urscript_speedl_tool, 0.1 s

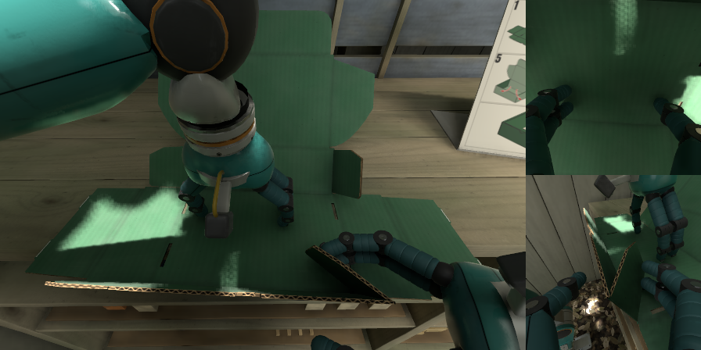R 68 223 74, -89 34 29, 31 0 95, 68, tips 0 -42 146, 12 42 147, -12 42 147. L -30 241 192, 4 98 20, -100 2 5, 100, tips 0 59 146, 12 -58 147, -12 -58 146. Base. Head 0 42. Camera 1041, 0 67 74, 100 0 0

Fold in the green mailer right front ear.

speedl(in_tool([-0.021, 0.000, -0.009, 0.09, 0.00, -0.02]), a=5) # right
rq_move(120) # right
set_thumb([0.000, 0.000, 0.000]) # right
set_index([0.000, 0.000, 0.000]) # right
set_middle([0.000, 0.000, 0.000]) # right
speedl(in_tool([0.000, 0.000, 0.000, 0.00, 0.00, 0.00]), a=5) # left
rq_move(82) # left
set_thumb([0.000, 0.000, 0.000]) # left
set_index([0.000, 0.000, 0.000]) # left
set_middle([0.000, 0.000, 0.000]) # left
set_base([0.000, 0.000, 0.00])
set_head([0.00, 0.00])
